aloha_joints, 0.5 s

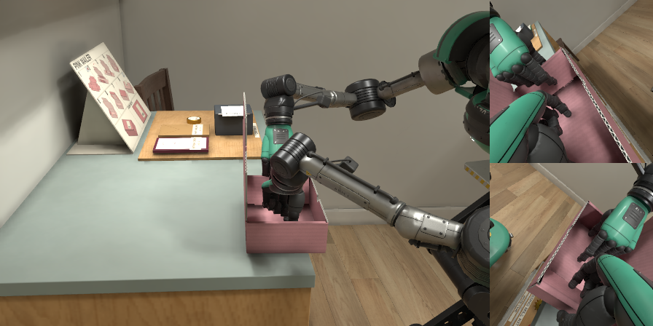R joints 57 34 -48 93 78 -88 -44, 487 -104 896, -1 -17 -99, 2 98 -17, 21, tips 15 22 124, 15 72 125, 6 43 73, -9 40 64, -21 39 58. L joints 52 27 -46 89 77 -79 -49, 493 35 866, 2 -1 -100, 1 100 -1, 51, tips 15 -1 124, 15 -90 125, 6 -44 73, -9 -41 64, -21 -39 58. Torso joints 254. Base. Camera 609 906 1347, -3 -93 -36, -100 3 1
[0.906, 0.473, -0.809, 1.548, 1.345, -1.371, -0.856, 0.53, 0.015, -0.001, 0.124, 0.015, -0.090, 0.125, 0.006, -0.044, 0.073, -0.009, -0.041, 0.064, -0.021, -0.039, 0.058, 0.997, 0.601, -0.835, 1.627, 1.359, -1.529, -0.771, 0.22, 0.015, 0.022, 0.124, 0.015, 0.072, 0.125, 0.006, 0.043, 0.073, -0.009, 0.040, 0.064, -0.021, 0.039, 0.058, 0.254, 0.000, 0.000, 0.000]

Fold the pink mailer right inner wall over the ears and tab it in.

[0.890, 0.468, -0.817, 1.524, 1.343, -1.357, -0.879, 0.50, 0.015, -0.004, 0.124, 0.016, -0.089, 0.126, 0.006, -0.044, 0.073, -0.009, -0.041, 0.064, -0.021, -0.039, 0.059, 1.060, 0.548, -0.930, 1.590, 1.249, -1.607, -0.714, 0.12, 0.016, 0.029, 0.123, 0.016, 0.067, 0.124, 0.006, 0.043, 0.072, -0.010, 0.041, 0.064, -0.021, 0.039, 0.058, 0.253, 0.000, 0.000, 0.000]
